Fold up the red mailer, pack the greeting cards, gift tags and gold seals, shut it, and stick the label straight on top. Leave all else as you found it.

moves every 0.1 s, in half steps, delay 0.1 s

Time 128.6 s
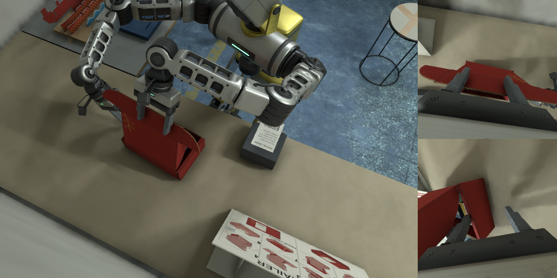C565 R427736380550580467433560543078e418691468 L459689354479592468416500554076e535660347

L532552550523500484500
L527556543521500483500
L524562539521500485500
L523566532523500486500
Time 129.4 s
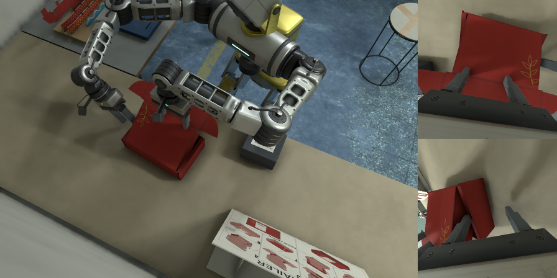C565 R426736380550580467433560543077e418691468 L469715369499600499416500554076e533674340

L502560502502500498500
L498552498e503516492
L496544497e501512496
L495538495
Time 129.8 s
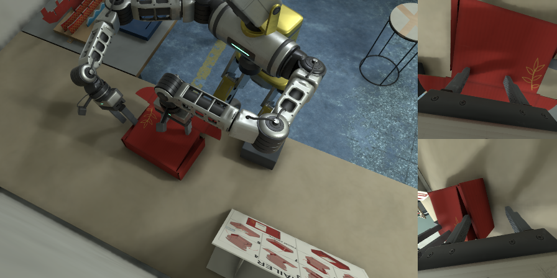C565 R426736380550580467433560544077e418691468 L469725369500600500416500554076e534679338

L495528493
L495520493
hold
hold
R500486510508496512500
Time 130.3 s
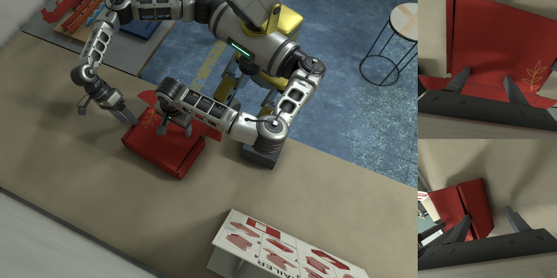C565 R426736380550580467433560544077e418691468 L469728369500600501416500554076e533680338

R505460519514492523500
R523452520520486538500
R541464520526480549500e516428478
R549470521529480554500
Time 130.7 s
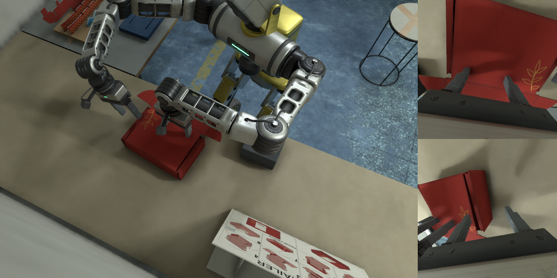C565 R431728385529594483416534542076e420680466 L469728369500600501416500554076e533680338

R552472528527482552500
R554486548520486534500
R555504567511492516500 L501510494
R539526556e498496536 L521500494498506502500
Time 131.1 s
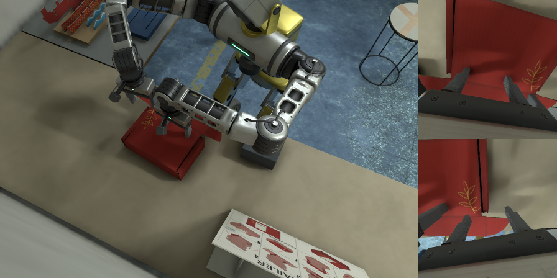C565 R443725395502600498407503536076e423670466 L469728369500600501416500554076e534680338

R523538531 L548488492500512502500
R512528512500500498500 L572488493500516502500
L582492496500518502500
L586498495502520500500
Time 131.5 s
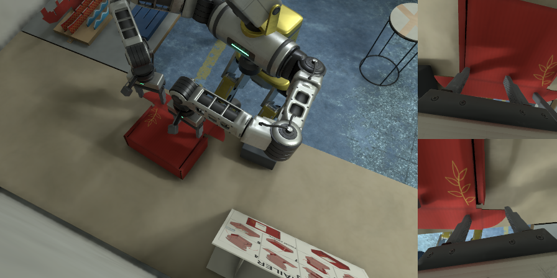C565 R446729400502600498407503536075e423671470 L483726368499600500422499563076e545680332

L582502494502518500500
L555514498500512500500
L527526499500506500500
L511522498
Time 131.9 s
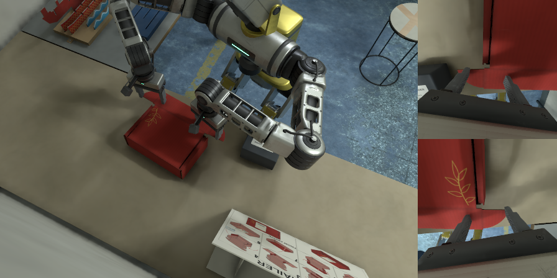C565 R446729400503600498407503535075e423671470 L495729368498600501429498570076e556683328

L504510499
hold
R498508498
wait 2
L513490504499502496500
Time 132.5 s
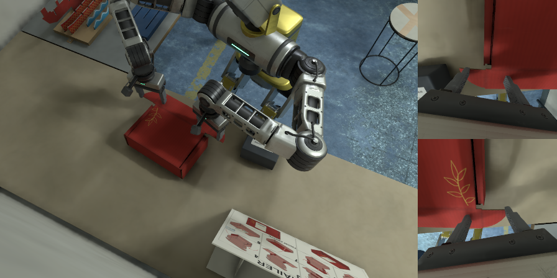C565 R446729400503600498406503535075e423671470 L496729368497600501429497570077e557683328

R500504498 L523476508
R511490506502502500500 L515494507500502498500
R522480514502504500500 L506522503
R518498511 L502522500
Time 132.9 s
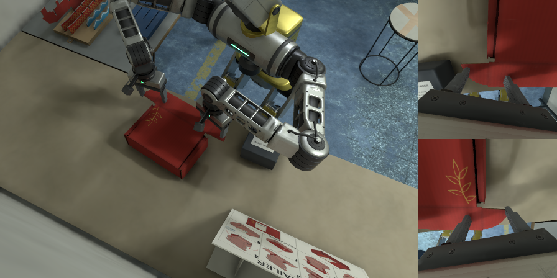C565 R448726401502600499407503537076e423670470 L499728369498600502430498571076e558683327

R507524505 L500512500
R502524500
R500510500
hold
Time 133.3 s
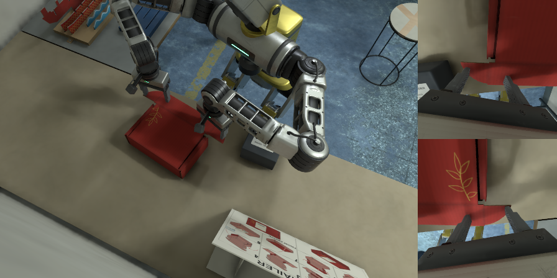C565 R449729402502600498407503537075e423671471 L499729370498600502430498572076e558683327

hold
hold
R504512501496502487500 L501508496510502510500
R510516502490504474500 L499514496521504520500
R510518500488504467500 L497516495524502525500
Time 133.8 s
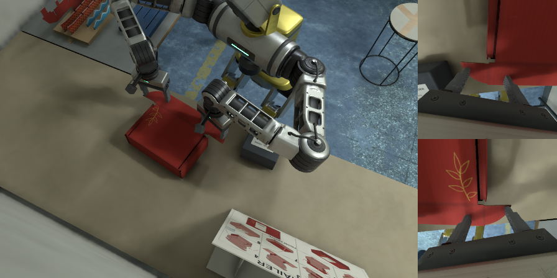C565 R450730402509599496408510538075e421674474 L499730369493600507431490572076e564687326

R507518497486500465500 L494516499526500525500e565534491
R507518493484500465500 L491516503528500523500e562532495
R510518490486500465500 L489516504528500523500
R513516486488500467500e495528517 L484514507526500523500
